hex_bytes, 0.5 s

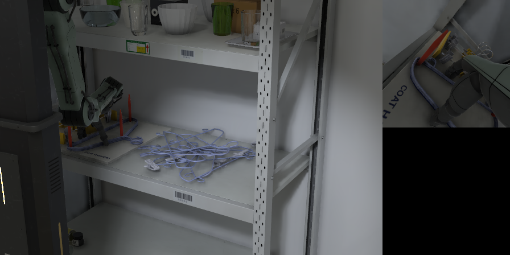R -392 867 2241, 8 99 10, -79 0 61, 114, tips 20 -9 148, 31 124 149, 8 123 150, -13 49 78. Base. Camera 901, 0 35 94, 100 1 0

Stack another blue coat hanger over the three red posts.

7D98006D180080080004E8008008008017F48038008008008017F3811800800800
